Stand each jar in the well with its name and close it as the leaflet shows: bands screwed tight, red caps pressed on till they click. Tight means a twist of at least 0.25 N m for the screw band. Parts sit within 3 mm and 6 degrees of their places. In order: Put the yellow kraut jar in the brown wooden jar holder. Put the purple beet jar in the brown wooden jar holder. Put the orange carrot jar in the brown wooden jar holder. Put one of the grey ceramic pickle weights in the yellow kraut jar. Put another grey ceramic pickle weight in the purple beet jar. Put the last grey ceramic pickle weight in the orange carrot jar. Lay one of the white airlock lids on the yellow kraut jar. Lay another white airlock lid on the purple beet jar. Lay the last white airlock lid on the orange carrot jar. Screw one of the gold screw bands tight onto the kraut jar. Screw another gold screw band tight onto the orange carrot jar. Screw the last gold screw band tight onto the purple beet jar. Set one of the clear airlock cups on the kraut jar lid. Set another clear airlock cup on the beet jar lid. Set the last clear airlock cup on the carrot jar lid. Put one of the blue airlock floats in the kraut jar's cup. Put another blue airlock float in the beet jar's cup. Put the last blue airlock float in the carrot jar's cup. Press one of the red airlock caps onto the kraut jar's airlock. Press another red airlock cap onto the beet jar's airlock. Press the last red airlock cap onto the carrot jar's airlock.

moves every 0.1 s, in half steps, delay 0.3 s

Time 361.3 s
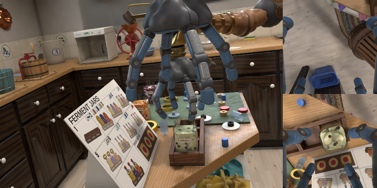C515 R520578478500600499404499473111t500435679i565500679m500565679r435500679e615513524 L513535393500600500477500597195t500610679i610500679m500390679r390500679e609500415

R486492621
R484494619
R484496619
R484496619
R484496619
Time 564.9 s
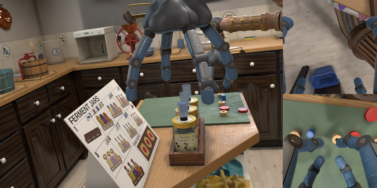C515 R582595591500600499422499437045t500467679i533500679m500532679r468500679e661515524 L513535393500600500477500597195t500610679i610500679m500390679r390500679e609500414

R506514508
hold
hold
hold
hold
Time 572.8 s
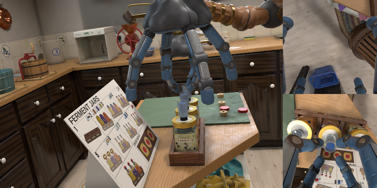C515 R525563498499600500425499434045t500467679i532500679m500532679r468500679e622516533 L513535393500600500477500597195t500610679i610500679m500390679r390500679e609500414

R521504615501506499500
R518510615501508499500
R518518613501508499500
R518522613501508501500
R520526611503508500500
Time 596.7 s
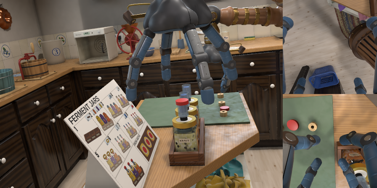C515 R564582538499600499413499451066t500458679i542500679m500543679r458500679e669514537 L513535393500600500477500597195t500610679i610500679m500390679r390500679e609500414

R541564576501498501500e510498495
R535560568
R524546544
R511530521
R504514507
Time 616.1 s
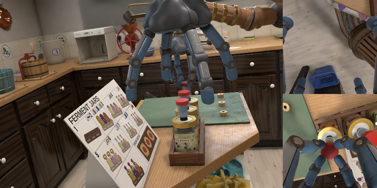C515 R531566521500600499404500471036t500472678i527499679m500528678r472500678e633517534 L513535393500600500477500597195t500610679i610500679m500390679r390500679e609500414

R503506500
R503504500
hold
hold
hold
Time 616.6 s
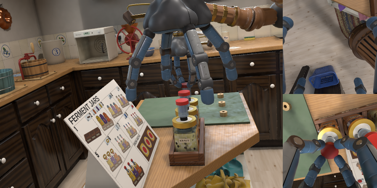C515 R531568521500600500405500470036t500472678i527499679m500528678r472500678e633517534 L513535393500600500477500597195t500610679i610500679m500390679r390500679e609500414

Rt500505498i492500496m500493497r507500497
Rt500500501i499500500m500499500r501500500
Rt500499500i501500500m500501500r499500500
Rt500498500i501500500m500502500r499500500
Rt500498499i502500499m500502499r498500499
Rt500497499i502500499m500503499r498500499
Rt500492500i511500500m500508500r491500500
Rt500487500i515501500m500514500r486500500
Rt500489501m500512501r488500501
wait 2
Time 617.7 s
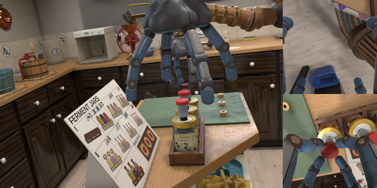C515 R531568521500600500405500470046t500467678i532499679m500532678r467500678e633517534 L513535393500600500477500597195t500610679i610500679m500390679r390500679e609500414

Rt500499500
R503490500
R503476500
R520462494
R548452484
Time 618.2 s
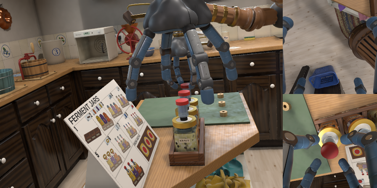C515 R531568521500600500405500470069t500456679i545500679m500544679r456500679e633517534 L513535393500600500477500597195t500610679i610500679m500390679r390500679e609500414

R580454476
R605464469
R614476469
R611484472e588492502
R590490477
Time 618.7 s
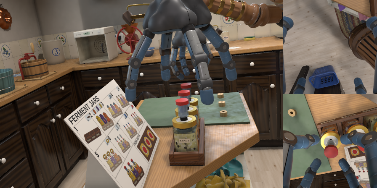C515 R540558518500600500405500470069t500455679i545500679m500544679r456500679e640517535 L513535393500600500477500597195t500610679i610500679m500390679r390500679e609500414

R562494484
R534496490
R513498498
hold
hold
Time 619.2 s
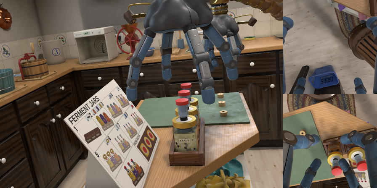C515 R566553511499600500405499470069t500455679i545500679m500544679r456500679e662515536 L513535393500600500477500597195t500610679i610500679m500390679r390500679e609500414

hold
hold
hold
R503500500
hold
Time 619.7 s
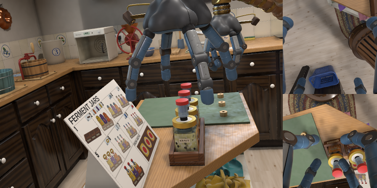C515 R567553511500600500405500470069t500455679i545500679m500544679r456500679e663515536 L513535393500600500477500597195t500610679i610500679m500390679r390500679e609500414

hold
R504498501
hold
hold
hold
hold
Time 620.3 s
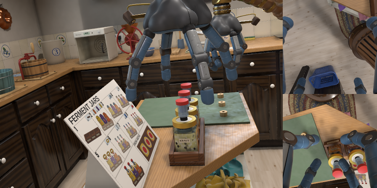C515 R567553511500600500405500470069t500455679i545500679m500544679r456500679e663515536 L513535393500600500477500597195t500610679i610500679m500390679r390500679e609500414

hold
hold
hold
hold
hold
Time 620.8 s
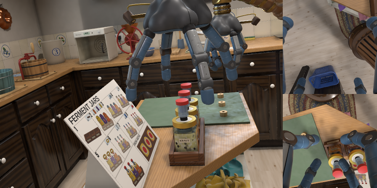C515 R567553511500600500405500470069t500455679i545500679m500544679r456500679e664515536 L513535393500600500477500597195t500610679i610500679m500390679r390500679e609500414

hold
hold
hold
hold
hold
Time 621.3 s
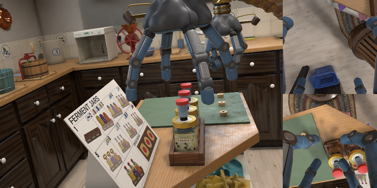C515 R567553511500600500405500470069t500455679i545500679m500544679r456500679e664515536 L513535393500600500477500597195t500610679i610500679m500390679r390500679e609500414

done
